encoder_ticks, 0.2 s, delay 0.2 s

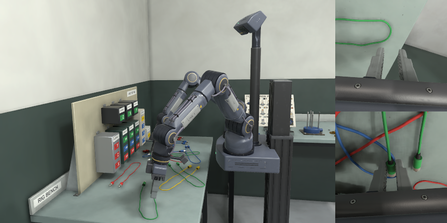R joints -13 58 0 90 -38 20 14, 573 -35 33, 31 18 -93, -51 86 0, 14. L joints 53 34 -4 73 -1 47 -42, 389 656 108, 20 6 -98, -25 97 0, 22. Torso joints 517. Base. Camera 142 1599 574, 19 -97 -16, -98 -19 -2
1900,2709,2048,3067,1612,2281,2208,14,2648,2438,2006,2876,2034,2583,1569,22,517,0,0,2048

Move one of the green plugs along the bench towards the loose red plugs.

1851,2537,1998,3176,1654,2337,2302,0,2648,2437,2007,2877,2034,2583,1569,22,517,0,0,2048
